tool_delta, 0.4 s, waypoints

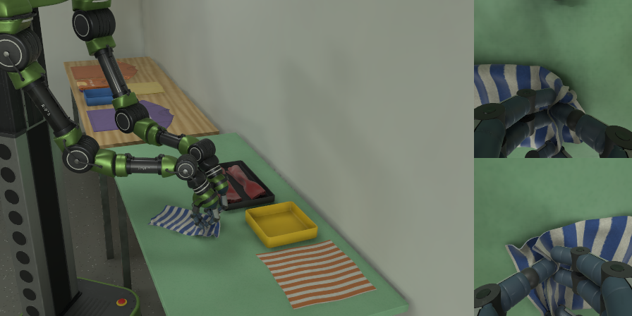R -83 973 1512, -2 99 13, -95 -6 31, 0, tips 0 -7 142, 12 6 144, -12 6 144. L -56 968 1582, -8 99 -7, 88 4 -46, 0, tips 0 6 142, 12 -5 144, -12 -6 144. Base. Camera 1014, 1 43 90, 100 -3 0

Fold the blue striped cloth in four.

R500503492502500500500t500514493i500489496m500490496 L500499494500500500500t500487493i500510496m500511495 B500500500
